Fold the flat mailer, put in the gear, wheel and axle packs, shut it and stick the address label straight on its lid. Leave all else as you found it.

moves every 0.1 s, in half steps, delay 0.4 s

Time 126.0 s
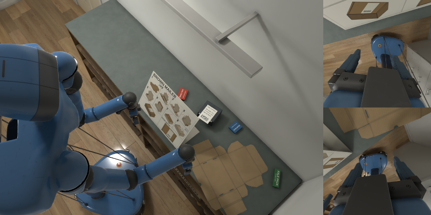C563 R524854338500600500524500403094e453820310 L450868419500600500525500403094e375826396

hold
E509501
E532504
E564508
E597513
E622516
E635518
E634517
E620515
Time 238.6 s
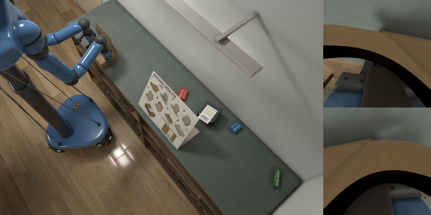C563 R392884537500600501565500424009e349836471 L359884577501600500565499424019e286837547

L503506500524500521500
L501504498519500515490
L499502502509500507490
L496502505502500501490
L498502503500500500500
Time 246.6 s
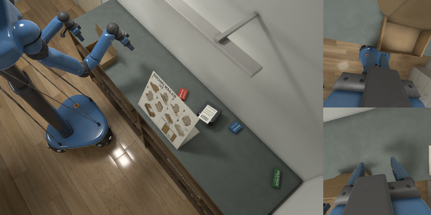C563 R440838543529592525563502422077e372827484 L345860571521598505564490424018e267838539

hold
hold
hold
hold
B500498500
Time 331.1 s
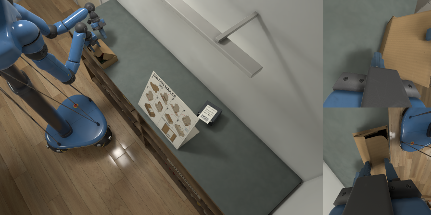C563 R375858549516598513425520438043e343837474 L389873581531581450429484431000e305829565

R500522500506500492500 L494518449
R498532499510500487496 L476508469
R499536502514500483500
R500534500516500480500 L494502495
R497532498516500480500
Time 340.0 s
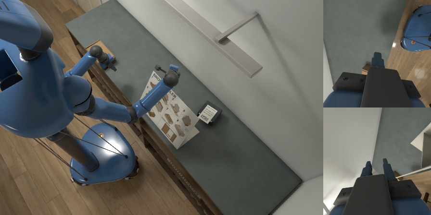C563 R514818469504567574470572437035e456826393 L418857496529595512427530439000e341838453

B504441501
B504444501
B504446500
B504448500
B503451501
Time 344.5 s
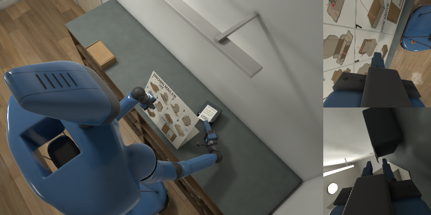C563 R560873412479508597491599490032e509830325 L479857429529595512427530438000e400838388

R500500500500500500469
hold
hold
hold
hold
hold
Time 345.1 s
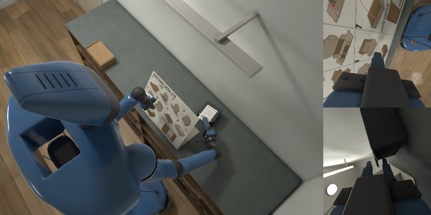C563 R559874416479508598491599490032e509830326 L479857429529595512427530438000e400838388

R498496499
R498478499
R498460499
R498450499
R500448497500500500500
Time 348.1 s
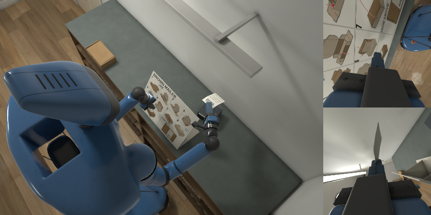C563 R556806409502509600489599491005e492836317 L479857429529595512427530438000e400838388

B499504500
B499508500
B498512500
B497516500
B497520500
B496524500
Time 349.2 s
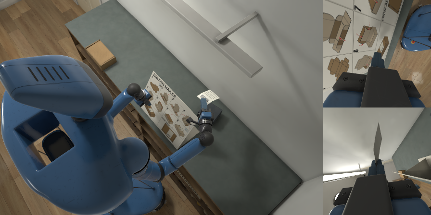C563 R547806417502509600489599491005e482836326 L471857437529595512427530438000e390838397

B493543500
B492545500
B492547500
B492549500
B491552499
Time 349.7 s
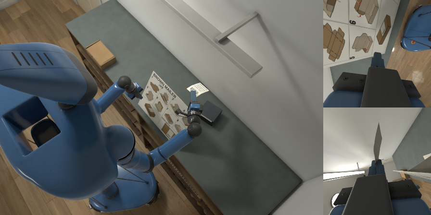C563 R532806430502509600489599491005e466836340 L455856450529595512427530438000e374838411

B491554499
B491555500
B491556500
B491557499
B491557499
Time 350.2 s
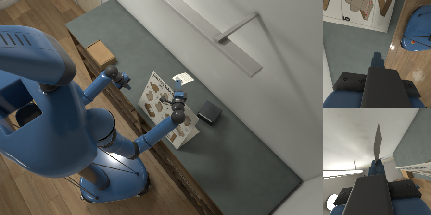C563 R512806449502509600489599491005e445836359 L435857469529595512427530439000e353838430

B490557500
B490557500
B491557500
B491557499
B491556499
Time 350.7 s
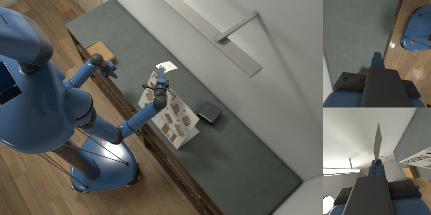C563 R488806470502509600489599491005e421836381 L411857490529595512427530439000e329838452

B491555500
B491554500
B491552500
B491550500
B492548500
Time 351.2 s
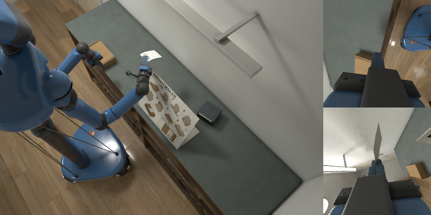C563 R464806492502509600489599491005e397836402 L387857512529595512427530439000e306838473

B493546499
B493543499
B493540500
B494537500
B495534500
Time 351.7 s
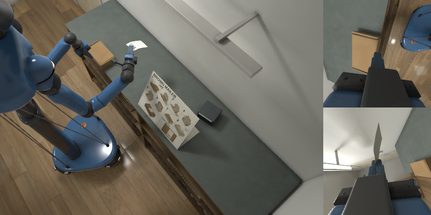C563 R442806511502509600489599491005e376836421 L366856531529595512427530439000e285838492

B495531500
B495528500
B496524499
B497520499
B497516500
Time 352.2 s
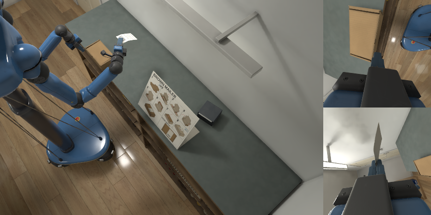C563 R427806525502509600489599491005e361836434 L350857545529595511427530439000e270838506

B498513500
B498509500
B499505500
hold
hold
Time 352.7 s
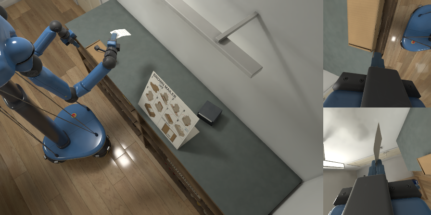C563 R418806533503509600489599491005e353836442 L341857553529595511427530439000e262838513

hold
hold
hold
hold
R472530506 L535506523493500505500
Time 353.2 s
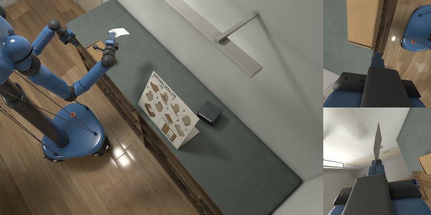C563 R417806534503509600489599491005e352836442 L340857554529595511427530439000e261838514

R450560511 L573512543486502512500
R445572515 L586514553482502513500
R445574515 L586514553482500513500
R442572512 L584512552483500512500
R440568511 L581512549483502512500
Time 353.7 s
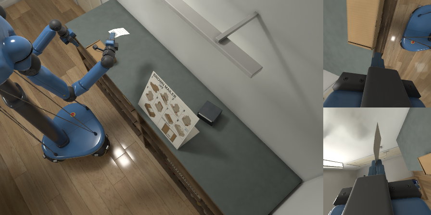C563 R412810535503509600489599491005e346838440 L345858558527596508426526438000e272839520

R439568512500498500500 L581512549483502512500
R440568511 L581512549483500512500
R446566510 L579512548484500510500
R450562511 L575512544487500510500
R450562511 L552508531492500507500
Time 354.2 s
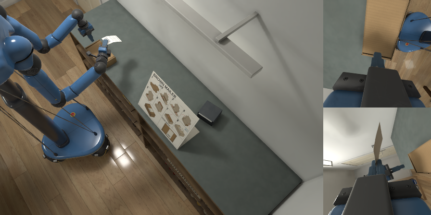C563 R397830539503509600489599491005e332839431 L369862572514599490423505437000e300830539

R444566512 L521502512496500502500
R440568511
R438568510
R455550508
R482524503
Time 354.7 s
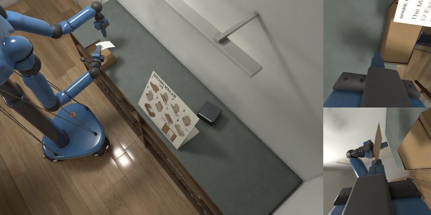C563 R382849542502509600489599491005e326838424 L387865583504597478423489437000e318815552

hold
hold
L500500500
hold
hold
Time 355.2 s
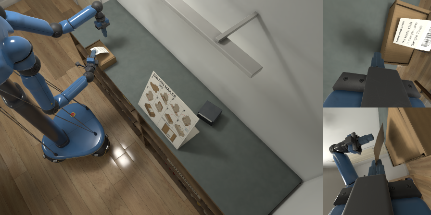C563 R371861544502509600489599491005e326838421 L387864583505597478423490437000e318815551

R500496497 L497498497
R501496498 L497498497
hold
hold
hold
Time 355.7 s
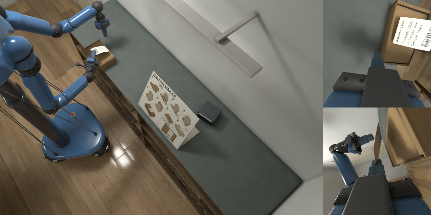C563 R371861544502509600489599491005e326838421 L387864583505597478423490437000e318815551

R500528503501498498500
R500556503 L502500494503500500500
R502554501500498500500 L513506462515500494500
R502536501 L526512426527500488500
R501518498 L530514408531500487500
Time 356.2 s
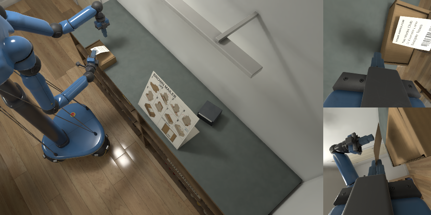C563 R371862544502509600489599491005e326838422 L387864582505597478423490437000e318816551

L527514409530500485500
L517528421526500487500
L508542439519500492500
L501544467508500496500
R499500502500500500511 L498538490501500498500
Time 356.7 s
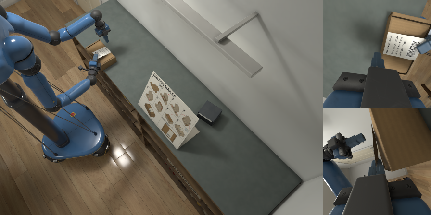C563 R372872545500509600489599491005e328838425 L392867566513599497423509437000e311825535

R499500502 L497522500
hold
L500504500
hold
hold
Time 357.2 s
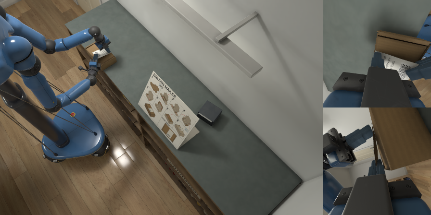C563 R372872545500509600490599491005e328838425 L393877555518598509424520439000e306829528

hold
hold
R504502501
hold
hold
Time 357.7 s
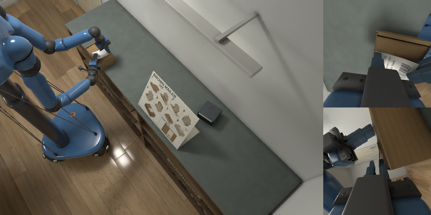C563 R371872545500509600490599491016e328838425 L393877555519598509424520439000e306829528

R502500501
hold
R497500497
R481498485
R467498471
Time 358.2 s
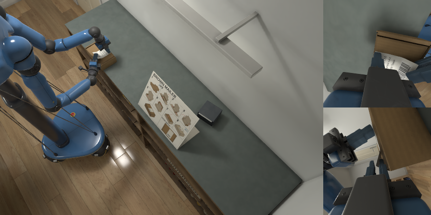C563 R372872545500509600490599491016e329838425 L393877555519598509424520439000e306829528

R460498463
R462500467
R471516485
R485532506
R500536516
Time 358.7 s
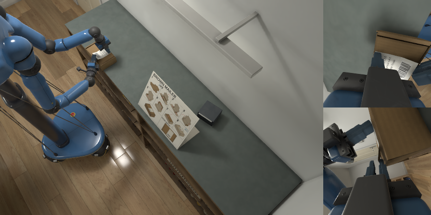C563 R367872540500509600490599491016e325837419 L393877555519598509424520439000e306829528

R512534517 L497504497
R510520510 L481506485
L461506469
L450508460
R502498501 L448508459
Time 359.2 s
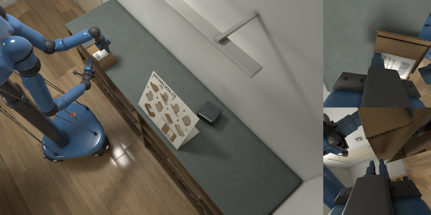C563 R362879539500509600490599491016e326837420 L393877555519598509424520439000e306829528

L450508460
L452508461
L453508462
L455504469
L478488502
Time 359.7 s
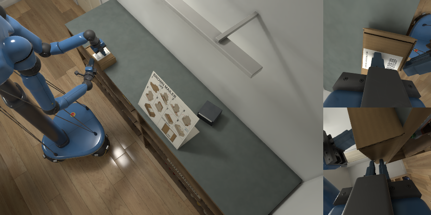C563 R363880540500509600490599491015e327838421 L383877547520598510424521439000e294834523

L506474541
L530476565
L542492572
L548496572
L544500566
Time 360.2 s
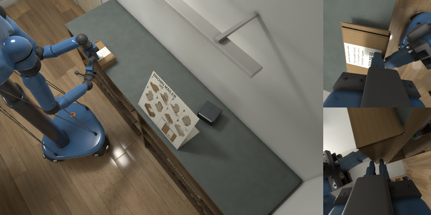C563 R363880540500509600490599491016e327838421 L375875543519598509424521439000e289836522

L529514544
L509524517
L485518490
L464508471
L452508461
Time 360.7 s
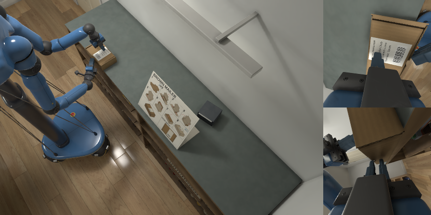C563 R363880540500509600489599491016e327838421 L386874562518598508423519439000e302831530

L448508459
L450508457
L451508458
L453508460
L453508462
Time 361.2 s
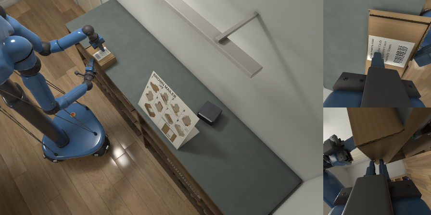C563 R363880540500509600490599491015e327838421 L380877557519598509424521439000e292835526

L469506475
L486506489
hold
hold
R508488471490500500506 L492474504497490500510
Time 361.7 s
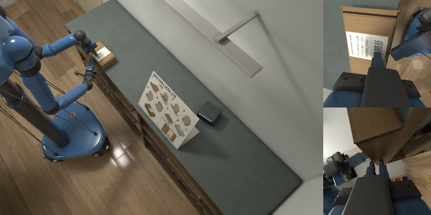C563 R363880540500509600490599491015e327838421 L368877548520598509424521439000e281837521

R520476439479500501514 L484448513498482499518
R533472429472500500500 L475452534497482495500
R545470434470500499522 L465472554495482493532
R552468432467500499500 L459482567492482494500
R556466427463500501508 L457484576492482494519
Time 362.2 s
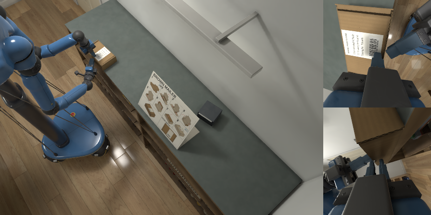C563 R364878536500514599490598486016e321836416 L367874548519598509427520435000e281837522

R557466423462500500500 L457484579493482492500
R555466421463500501500 L457484576493482492514
R539476442474500500500 L456482575493482492500
R517490475 L457482573495480493500
R503498497497500500500 L469488552497486495500
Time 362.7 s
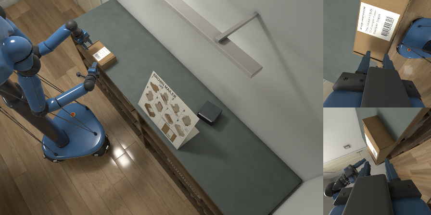C563 R378869515500544590490589456046e312835419 L356866565524597507441520422047e277838524

L487494520
L497498503
hold
L501500498
hold
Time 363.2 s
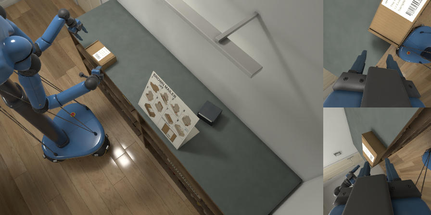C563 R385865506500557582489581443046e312835423 L346862583529595505454519413060e277838527

hold
L503502500
hold
hold
hold
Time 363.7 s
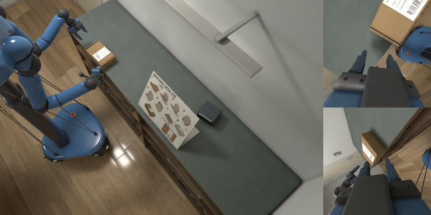C563 R385865506500557582489582443046e313835423 L346862583529596506454519413060e277838527

hold
hold
hold
hold
hold
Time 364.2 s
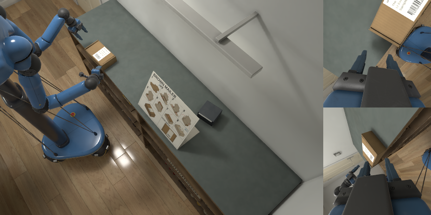C563 R385865506500557582489582443046e312835423 L346863583529596506454519413060e277838527

hold
hold
hold
hold
hold
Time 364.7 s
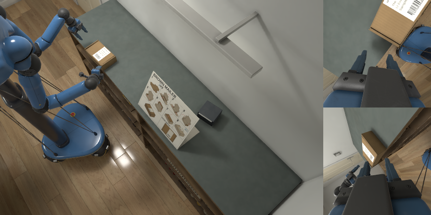C563 R385865506500557582489582443046e312835423 L346863583529596506454519413060e277838527

done
